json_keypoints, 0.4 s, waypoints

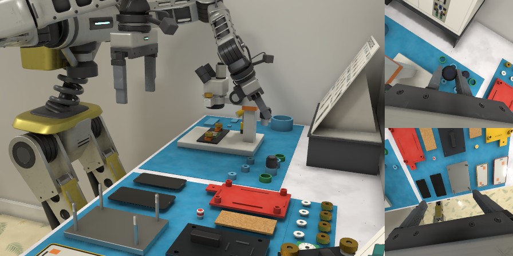R 380 -300 1037, 0 0 -100, 0 -100 0, 110. L 567 132 905, 47 25 -85, 38 -92 -6, 31. Base. Camera 774 -1022 1211, -34 89 -30, 93 36 1
{"right": {"points": [380.2, -299.9, 1156.9, 380.2, -234.8, 1036.9, 380.1, -364.8, 1036.8]}, "left": {"points": [510.9, 102.2, 1006.3, 576.7, 108.6, 903.0, 557.6, 155.4, 906.1]}, "base": [0.0, 0.0, 0.000]}

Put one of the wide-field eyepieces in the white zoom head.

{"right": {"points": [380.3, -299.9, 1156.8, 380.3, -234.9, 1036.8, 380.2, -364.9, 1036.8]}, "left": {"points": [441.5, 142.7, 1065.5, 488.0, 121.8, 954.6, 504.0, 162.8, 962.5]}}
